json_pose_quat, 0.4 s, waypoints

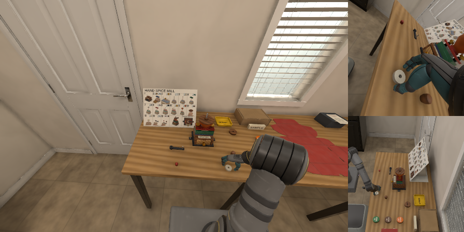R 382 -131 22, 0 0 -100, 50 87 0, 49, tips 13 7 105, 20 69 105, 5 69 105. Base. Camera 25 164 662, 78 5 -63, 6 -100 0
{"arm": {"position": [0.382, -0.131, 0.022], "rotation": [0.001, 0.256, 0.967, -0.001], "gripper": 0.049, "thumb": [0.013, 0.007, 0.105], "index": [0.020, 0.069, 0.105], "middle": [0.005, 0.069, 0.105]}, "base": [0.000, 0.000, 0.000]}

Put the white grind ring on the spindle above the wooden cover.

{"arm": {"position": [0.380, -0.130, 0.012], "rotation": [0.001, 0.256, 0.967, -0.002], "gripper": 0.036, "thumb": [0.013, 0.013, 0.105], "index": [0.020, 0.061, 0.105], "middle": [0.005, 0.061, 0.105]}}
